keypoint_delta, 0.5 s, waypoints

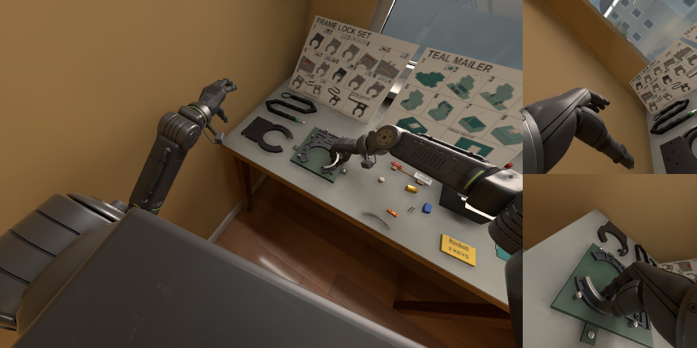R 263 547 405, -3 100 0, -70 -2 71, 5, tips 13 27 105, 19 44 106, 5 46 105, -9 36 47, -18 35 42. L -96 367 484, 28 71 64, -28 70 -65, 81, tips 13 10 103, 18 -89 104, 3 -90 105, -11 -90 102, -24 -88 86. Base. Camera 1365, 0 84 54, 100 0 0

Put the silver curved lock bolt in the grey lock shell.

R503502498496501502503501496t504519493i499493498m500495498r500500500l500500500 L500500501t500500500 B500500500
